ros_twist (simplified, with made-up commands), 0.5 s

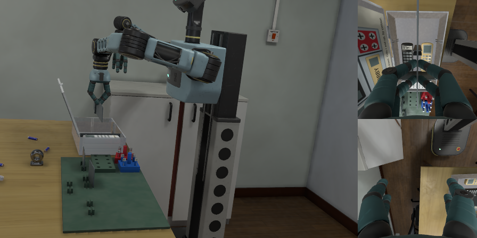R 272 -420 272, 0 0 -100, 0 100 0, 112, tips 19 -66 131, 19 66 131, -19 66 131, -19 -66 131. L 410 -64 176, 0 1 -100, -100 -3 0, 0, tips 19 7 131, 19 -6 131, -19 -6 130, -19 7 130. Base. Camera 623 1634 525, -31 -92 -23, -95 29 10

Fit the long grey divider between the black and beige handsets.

right_twist: {linear: {x: 0.000, y: 0.000, z: 0.000}, angular: {x: 0.00, y: 0.00, z: 0.00}}
right_gripper: {position: 0.112}
right_thumb: {thumb_x: 0.000, thumb_y: 0.000, thumb_z: 0.000}
right_index: {index_x: 0.000, index_y: 0.000, index_z: 0.000}
right_middle: {middle_x: 0.000, middle_y: 0.000, middle_z: 0.000}
right_ring: {ring_x: 0.000, ring_y: 0.000, ring_z: 0.000}
left_twist: {linear: {x: 0.001, y: -0.006, z: -0.041}, angular: {x: 0.00, y: 0.00, z: 0.00}}
left_gripper: {position: 0.000}
left_thumb: {thumb_x: 0.000, thumb_y: 0.000, thumb_z: 0.000}
left_index: {index_x: 0.000, index_y: 0.000, index_z: 0.000}
left_middle: {middle_x: 0.000, middle_y: 0.000, middle_z: 0.000}
left_ring: {ring_x: 0.000, ring_y: 0.000, ring_z: 0.000}
cmd_vel: {linear: {x: 0.000, y: 0.000}, angular: {z: 0.000}}
